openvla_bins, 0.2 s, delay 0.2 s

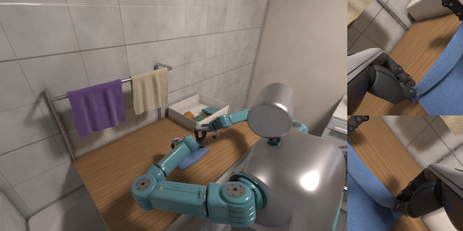R 157 149 1094, -12 78 62, -82 -42 38, 2, tips 16 33 126, 21 50 126, 5 50 126. L 18 213 988, -10 77 63, 44 61 -66, 2, tips 15 -33 125, 22 -49 125, 4 -51 125. Base. Camera 762, -1 -86 -51

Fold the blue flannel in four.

133 137 130 130 127 130 0 128 128 128 128 128 128 128 128 128 133 138 129 129 127 129 0 128 128 128 128 128 128 128 128 128 128 128 128
